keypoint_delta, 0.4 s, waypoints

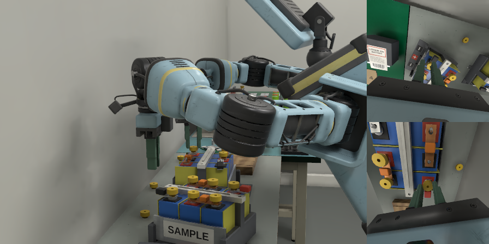R 25 368 1571, 0 100 0, -100 0 -7, 24. L -74 308 1136, 0 100 0, 19 0 98, 16. Base. Camera 511, 0 18 98, 100 2 0

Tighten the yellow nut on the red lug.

R500500500470500482529500518 L500500500 B500500500
